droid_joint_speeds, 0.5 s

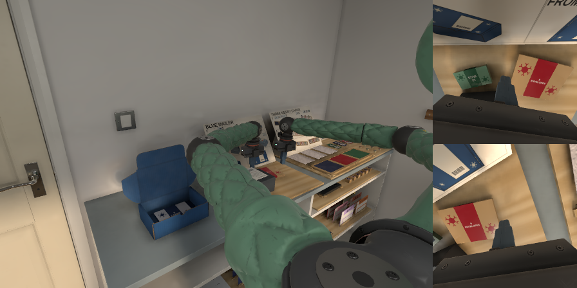R joints 82 48 -85 78 86 -86 34, 922 -410 67, 0 4 -100, -9 -100 -4, 0. L joints 88 -3 -96 51 93 -82 49, 938 -222 64, 0 -4 -100, -10 -99 4, 0. Torso joints 660. Base. Camera 4 413 604, 85 -39 -34, -42 -91 -1

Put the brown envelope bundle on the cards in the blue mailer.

[0.00, 0.00, 0.00, 0.00, 0.00, 0.00, 0.01, 1.00, 0.00, 0.01, 0.00, 0.02, 0.00, 0.00, 0.01, 0.98, 0.000, 0.000, 0.000, 0.000]
